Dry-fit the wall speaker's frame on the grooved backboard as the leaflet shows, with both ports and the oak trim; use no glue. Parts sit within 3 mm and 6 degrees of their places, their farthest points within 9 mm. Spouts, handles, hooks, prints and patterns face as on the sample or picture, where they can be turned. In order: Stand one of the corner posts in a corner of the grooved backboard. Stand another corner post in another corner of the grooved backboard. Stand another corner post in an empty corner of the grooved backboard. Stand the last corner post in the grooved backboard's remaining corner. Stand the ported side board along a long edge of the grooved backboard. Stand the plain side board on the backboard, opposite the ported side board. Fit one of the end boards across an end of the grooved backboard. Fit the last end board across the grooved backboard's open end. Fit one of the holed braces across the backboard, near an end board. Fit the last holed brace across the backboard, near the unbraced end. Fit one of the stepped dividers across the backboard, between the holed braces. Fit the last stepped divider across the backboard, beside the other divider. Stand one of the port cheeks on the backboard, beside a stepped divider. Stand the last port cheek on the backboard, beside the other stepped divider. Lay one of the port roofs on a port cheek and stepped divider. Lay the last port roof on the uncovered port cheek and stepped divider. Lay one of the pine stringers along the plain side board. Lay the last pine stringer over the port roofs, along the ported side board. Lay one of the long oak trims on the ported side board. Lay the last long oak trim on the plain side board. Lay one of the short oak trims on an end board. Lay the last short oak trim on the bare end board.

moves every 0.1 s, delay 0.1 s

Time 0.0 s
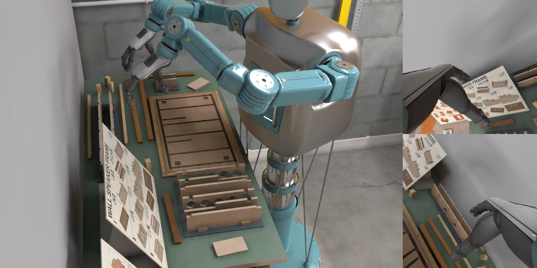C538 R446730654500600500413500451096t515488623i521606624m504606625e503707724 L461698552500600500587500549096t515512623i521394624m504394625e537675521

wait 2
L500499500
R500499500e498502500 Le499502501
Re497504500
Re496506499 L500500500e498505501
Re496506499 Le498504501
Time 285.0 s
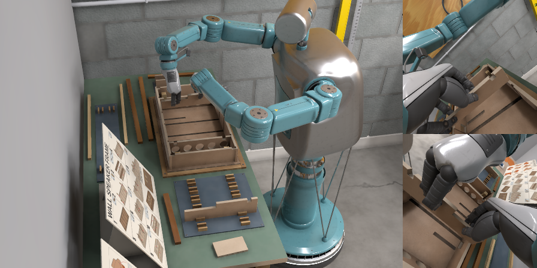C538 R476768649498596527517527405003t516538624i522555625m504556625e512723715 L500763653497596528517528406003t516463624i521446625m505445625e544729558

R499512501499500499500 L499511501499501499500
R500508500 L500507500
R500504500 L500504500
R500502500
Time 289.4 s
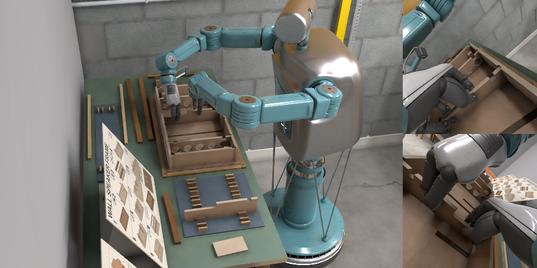C538 R476789652500600497517497401004t516537624i524555626m504556625e513741731 L500785656501600498516498401004t516464624i520446625m505445625e537727572

Rt500499500i498501500m501501500 L500501500t500501500
Rt500499500i500502500m500502500 Lt500501500i500498500m500498500
Rt500499499i500502499m500502499 Lt500501500i500498500m500498500
Rt500495499i500506499m500506499 Lt500504499i500494500m500494500
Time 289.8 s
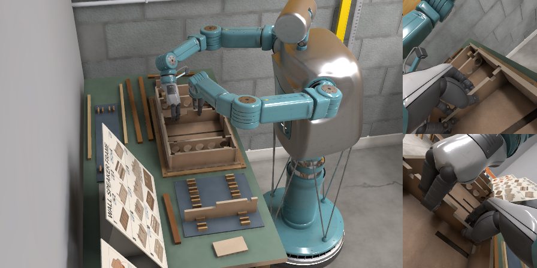C538 R476789652500600497517497401008t516535624i522558626m504558625e513740731 L500785656501600499517498401008t516467624i521443625m505443625e537727572

Rt500495500i499506500m500505500 Lt500504499i500494500
Lt500503500
Rt500499501 Lt500501501m499498501
hold
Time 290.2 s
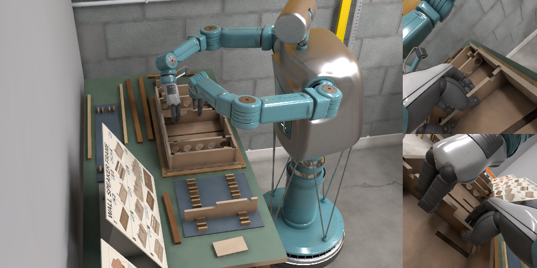C538 R476789652500600497517497401018t515530624i521563626m504563625e513740731 L500785656501600499517499401018t515470625i521437625m504437625e537727572

hold
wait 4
R500491500 L500490500e501492500
R500481503500501500500t500499500i500501500m500501500 L501480497i500498500m500499500e503486497
R505474515500504500500 L504477483e508487485
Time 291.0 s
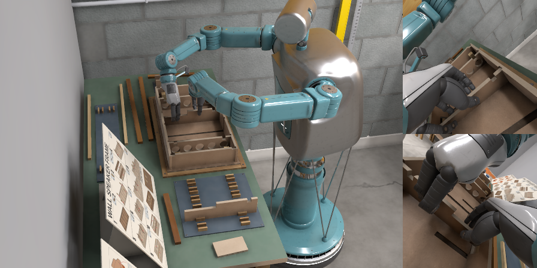C538 R476785652500600497516497401018t515530624i521564626m504563625e513739732 L500781656501600499517499401018t515470625i521437625m504437625e538724572

R511474529501508500500m500501500 L507481467e514492471
R515477541501511500500 L509488454e520497461
R517481548500512500500 L510494447e524502458
R518483550500513499500 L511498443e529505456
